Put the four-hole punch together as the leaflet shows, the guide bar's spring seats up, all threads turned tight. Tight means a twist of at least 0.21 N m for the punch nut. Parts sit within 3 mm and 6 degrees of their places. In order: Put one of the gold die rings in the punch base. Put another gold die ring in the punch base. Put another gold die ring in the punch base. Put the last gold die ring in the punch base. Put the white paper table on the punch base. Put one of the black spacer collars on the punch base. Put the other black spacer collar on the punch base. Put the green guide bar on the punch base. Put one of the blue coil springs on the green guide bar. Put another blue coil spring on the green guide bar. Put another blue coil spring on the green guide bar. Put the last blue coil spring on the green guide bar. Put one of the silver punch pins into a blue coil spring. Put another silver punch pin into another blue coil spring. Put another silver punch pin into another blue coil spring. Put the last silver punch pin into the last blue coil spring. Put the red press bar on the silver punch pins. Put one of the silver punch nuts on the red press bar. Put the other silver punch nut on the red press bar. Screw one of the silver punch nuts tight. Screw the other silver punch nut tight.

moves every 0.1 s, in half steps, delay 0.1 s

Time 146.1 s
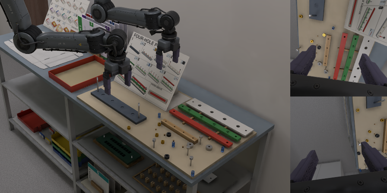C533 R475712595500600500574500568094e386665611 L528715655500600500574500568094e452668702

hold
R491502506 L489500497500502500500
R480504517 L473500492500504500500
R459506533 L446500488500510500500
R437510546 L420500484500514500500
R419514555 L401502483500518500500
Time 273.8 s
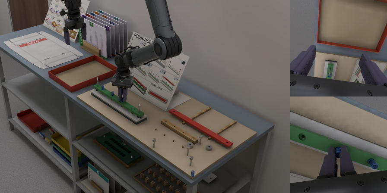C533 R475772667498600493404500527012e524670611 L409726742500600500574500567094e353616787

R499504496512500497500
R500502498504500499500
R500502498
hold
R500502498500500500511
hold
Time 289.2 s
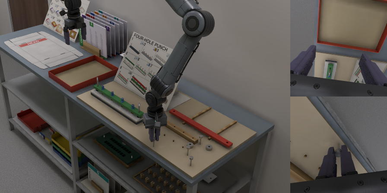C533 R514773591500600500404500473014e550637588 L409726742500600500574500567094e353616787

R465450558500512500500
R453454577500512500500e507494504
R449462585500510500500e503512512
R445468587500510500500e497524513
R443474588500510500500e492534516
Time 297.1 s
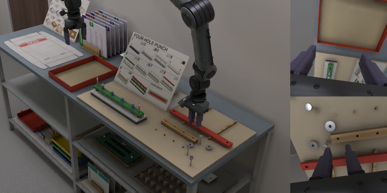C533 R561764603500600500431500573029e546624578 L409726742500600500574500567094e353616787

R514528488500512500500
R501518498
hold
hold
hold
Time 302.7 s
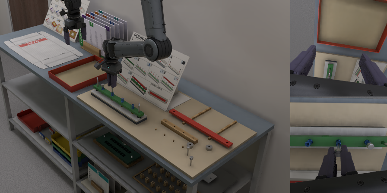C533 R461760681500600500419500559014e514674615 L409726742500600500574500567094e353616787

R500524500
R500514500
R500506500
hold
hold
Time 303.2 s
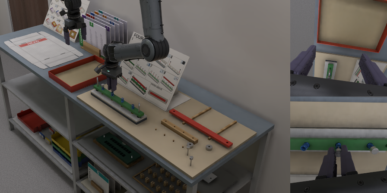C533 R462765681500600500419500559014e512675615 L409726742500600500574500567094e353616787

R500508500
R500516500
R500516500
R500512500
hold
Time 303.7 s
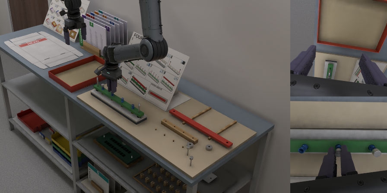C533 R462768681500600500419500559014e510675615 L409726742500600500574500567094e353616787

hold
R500502500500500500511
hold
hold
hold
hold
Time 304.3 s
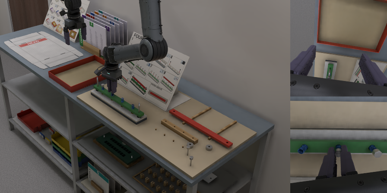C533 R462768681500600500419500559014e510675615 L409726742500600500574500567094e353616787

hold
R502496500
R503484497
R508472492500500500504
R526462471
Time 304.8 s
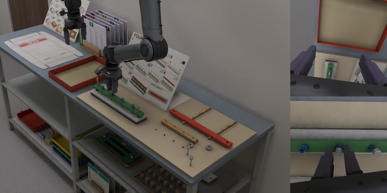C533 R462767681500600500419500559025e511675615 L409726742500600500574500567094e353616787

R546460445
R561468428
R566478424
R568486424
R569490421
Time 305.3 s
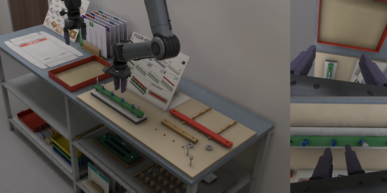C533 R474758666500600500419500559029e522665600 L409726742500600500574500567094e353616787

R569492421e546432444
R569496421e551432455
R570498423
R567500420
R567502420
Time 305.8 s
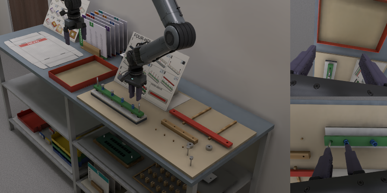C533 R494756645500600500419500559029e534646584 L409726742500600500574500567094e353616787

R569502421
R569504421
R569506421
R567506422
R569508421
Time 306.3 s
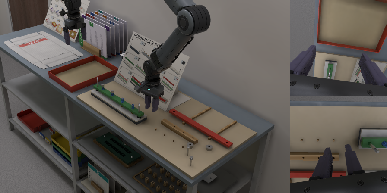C533 R513757623500600500419500559029e545629579 L409726742500600500574500567094e353616787

R569510421
R567510422
R567512422
R567514422
R567518422
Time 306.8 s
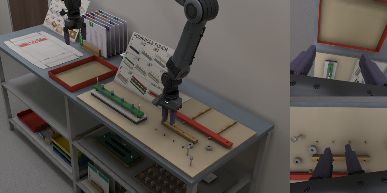C533 R532759601500600500419500559029e550618578 L409726742500600500574500567094e353616787

R566520424
R562526432
R552530442
R528532464
R513528487
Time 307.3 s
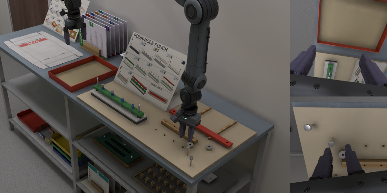C533 R549766581499600500419499559029e549620578 L409726742500600500574500567094e353616787

R502518500
R500506500
hold
hold
R500512498
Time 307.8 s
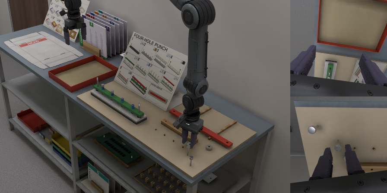C533 R550770579500600500419500559029e547624579 L409726742500600500574500567094e353616787

R501522496
R500526498
R500524500e496524509
hold
hold
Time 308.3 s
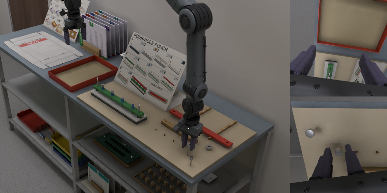C533 R550775579499600500419500559029e546629580 L409726742500600500574500567094e353616787

R500500498
R500500498500500500471
R498500500
R500500500
hold
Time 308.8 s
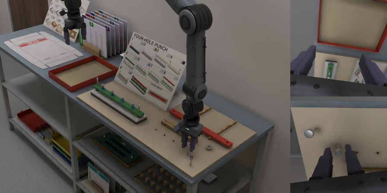C533 R550775579500600500419500559029e546630580 L409726742500600500574500567094e353616787

hold
hold
hold
hold
R500484500
R497466505
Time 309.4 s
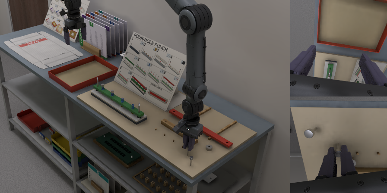C533 R550775579500600500419500559014e546630580 L409726742500600500574500567094e353616787

R487442515
R471428534
R456430550
R445442563
R439454572
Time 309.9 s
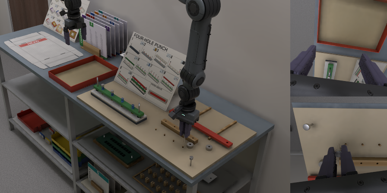C533 R545760586500600500419500559014e551615578 L409727742500600500574500567094e353616787

R435460573
R435466573
R434472576
R433476578
R433480578
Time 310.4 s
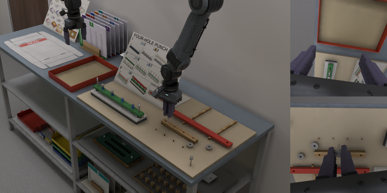C533 R527749606500600500419500559014e552612578 L409726742500600500574500567094e353616787

R433484578
R433486580
R433488580
R433492578
R433496578
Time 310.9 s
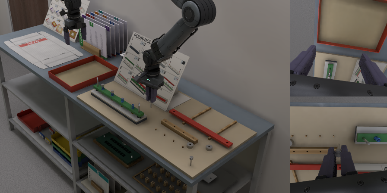C533 R508745628500600500419500559014e547624578 L409726742500600500574500567094e353616787

R431498579e457580519
R431500581e455584527
R433504580e451586537
R433512578
R434518576
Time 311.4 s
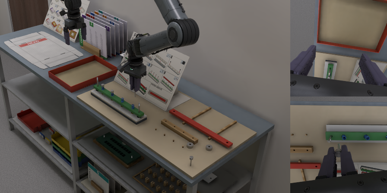C533 R489744650500600500419500559014e534646584 L409726742500600500574500567094e353616787

R440530568
R452542557
R473544531
R490536511
R500520498
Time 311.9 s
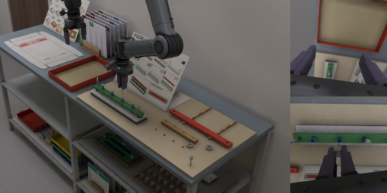C533 R475753666500600500419500559014e523664598 L409726743500600500574500567094e353616787

hold
R500500502
hold
hold
hold
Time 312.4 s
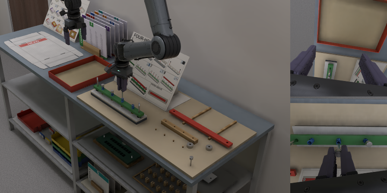C533 R475756666500600500419500559014e521665598 L409726742500600500574500567094e353616787

R500514500
R500528500498500500500
R500534500
R500532500
R500524500
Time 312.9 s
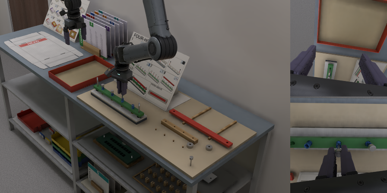C533 R475762666500600499419500559014e518666598 L409726742500600500574500567094e353616787

R500514500
R502506500
hold
hold
R500508500
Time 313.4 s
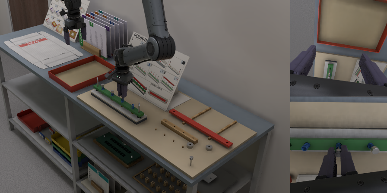C533 R475765666499600499419500559014e517667599 L409726742500600500574500567094e353616787

R500516500
R498516500
R498512500
hold
hold
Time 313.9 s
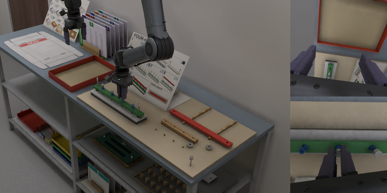C533 R475768666500600499419500559014e515667600 L409726742500600500574500567094e353616787

R502502500500498500510
hold
R502502500500500500500
hold
hold
R500500500
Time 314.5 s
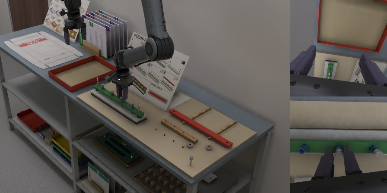C533 R475768666499600499419500558024e515667600 L409727742500600500574500567094e353616787

R500496500
R501482498
R507468488502500500505
R526458465
R546456437
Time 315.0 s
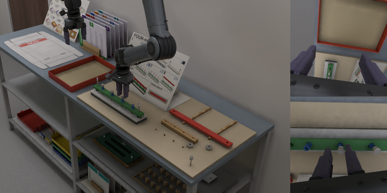C533 R476763664499600500419500558029e518666598 L409726743500600500574500567094e353616787

R559462422e554430442
R562472415e557424447
R566480414
R563486413
R563488413
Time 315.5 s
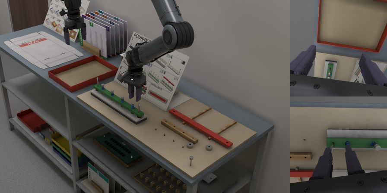C533 R493755642500600500419500558029e531647583 L409726742500600500574500567094e353616787

R566490414
R565494412
R565496412
R563498413
R565500412
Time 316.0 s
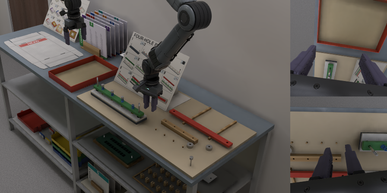C533 R511753618499600500419500558029e544626577 L409726742500600500574500567094e353616787

R565502412
R565504412
R565506412
R563510413
R563512413
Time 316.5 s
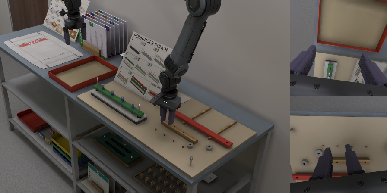C533 R529754593499600500419500558029e551613577 L409726742500600500574500567094e353616787

R563516413
R563520413
R562528417
R558540424
R548550435
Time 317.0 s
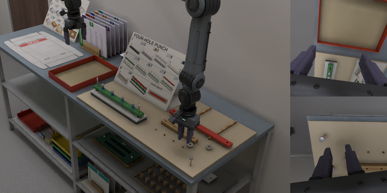C533 R546760570499600500419499558029e550613577 L409726742500600500574500567094e353616787

R527548460
R511538485
R503522497
hold
hold
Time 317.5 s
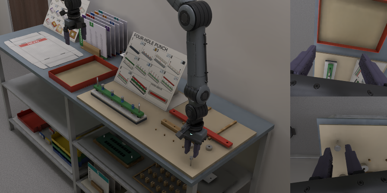C533 R552770562499600500419499558029e544625577 L409726742500600500574500567094e353616787

R500500500
R500502500
R502512500
R502524500
R500528500
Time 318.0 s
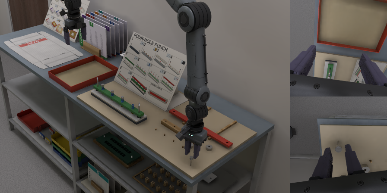C533 R552771562500600500419500558029e544627577 L409726742500600500574500567094e353616787

R498524500
R500512500
hold
R502500500
R500500500500500500470
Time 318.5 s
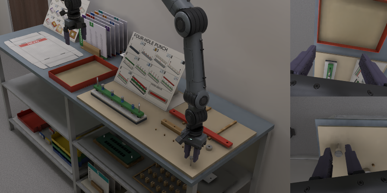C533 R552775562500600500419500558029e541632579 L409726742500600500574500567094e353616787

hold
R500500500
hold
hold
hold
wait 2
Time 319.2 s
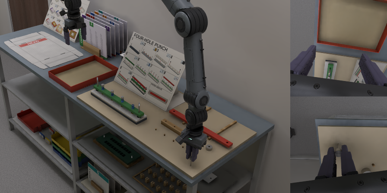C533 R552775562499600500419500558015e542632579 L409726742500600500574500567094e353616787

hold
hold
R499484502
R494466508
R480448529
R462438555
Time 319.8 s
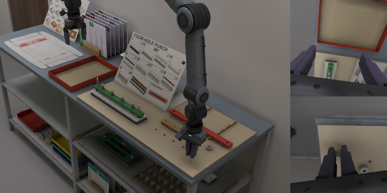C533 R551770564500600500419500558014e543628578 L409726742500600500574500567094e353616787

R451440570
R445448577
R442454582
R440458583
R440462583
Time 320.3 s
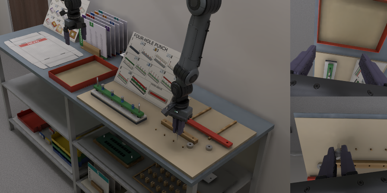C533 R537755584500600500419500559014e551612577 L409726742500600500574500567094e353616787

R440466584
R441468586
R441470586
R439474587
R437478587
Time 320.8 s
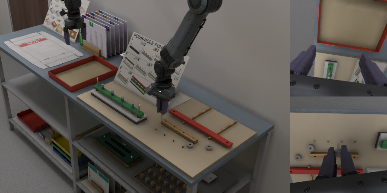C533 R520746607500600500419500558014e551611577 L409726742500600500574500567094e353616787

R439480587e482546500
R437484589e478558503
R439490589
R437496587
R437506587
